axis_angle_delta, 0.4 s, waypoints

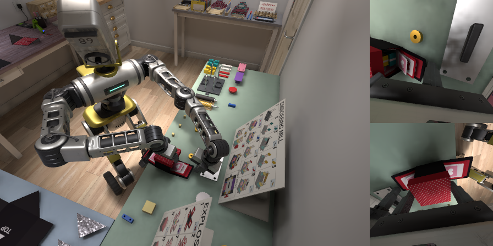R 446 3 80, -12 29 -95, -93 -37 0, 86. L 557 83 19, -31 -12 -94, 88 35 -33, 0. Base. Camera 832 -266 774, -50 48 -72, 67 74 2

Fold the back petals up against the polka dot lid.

right position: 0.0 0.0 0.0; gripper: 8.4
left position: -0.5 -0.3 -0.3; rotation: -0.41 0.91 -0.02 2.3; gripper: 0.0
base: 0.0 0.0 0.0
